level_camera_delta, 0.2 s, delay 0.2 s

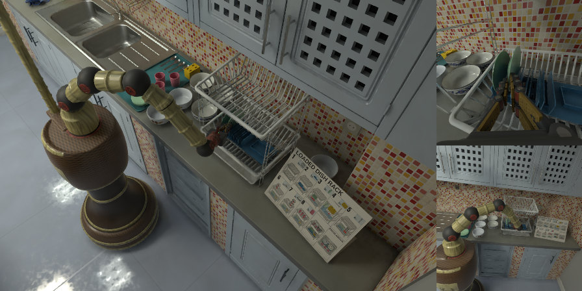R 55 1289 1130, 39 40 83, 90 2 -44, 4. Base. Camera 1424, 0 79 61, 100 0 0

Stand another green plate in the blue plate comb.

R499503504481500513497 B500500500
